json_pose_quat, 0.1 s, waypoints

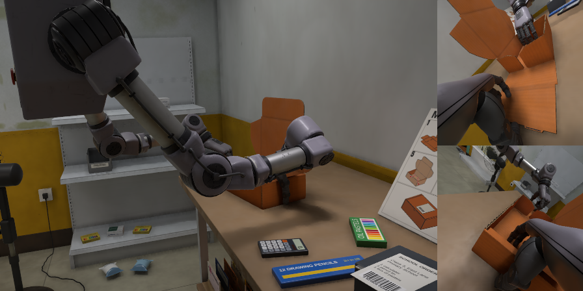R 525 -96 18, 0 -2 -100, -10 99 -2, 69, tips 15 3 124, 24 87 125, 5 87 125, -14 82 122, -35 82 109. L 538 243 5, 10 -12 -99, -63 76 -16, 33, tips 15 -13 111, 24 -79 112, 5 -44 74, -11 -40 66, -27 -38 60. Base. Camera -65 -916 387, 44 87 -21, 89 -46 -5
{"right": {"position": [0.525, -0.096, 0.018], "rotation": [0.000, 0.052, -0.999, 0.011], "gripper": 0.069, "thumb": [0.015, 0.003, 0.124], "index": [0.024, 0.087, 0.125], "middle": [0.005, 0.087, 0.125], "ring": [-0.014, 0.082, 0.122], "little": [-0.035, 0.082, 0.109]}, "left": {"position": [0.538, 0.243, 0.005], "rotation": [0.028, -0.335, 0.939, -0.074], "gripper": 0.033, "thumb": [0.015, -0.013, 0.111], "index": [0.024, -0.079, 0.112], "middle": [0.005, -0.044, 0.074], "ring": [-0.011, -0.040, 0.066], "little": [-0.027, -0.038, 0.060]}, "base": [0.000, 0.000, 0.000]}

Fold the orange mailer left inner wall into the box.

{"right": {"position": [0.523, -0.098, 0.008], "rotation": [0.002, 0.049, -0.998, 0.025], "thumb": [0.015, 0.004, 0.124], "index": [0.024, 0.088, 0.126], "middle": [0.005, 0.086, 0.125], "ring": [-0.014, 0.084, 0.122], "little": [-0.036, 0.082, 0.109]}, "left": {"position": [0.537, 0.237, 0.004], "rotation": [0.027, -0.332, 0.940, -0.075], "gripper": 0.032, "thumb": [0.016, -0.014, 0.111]}}
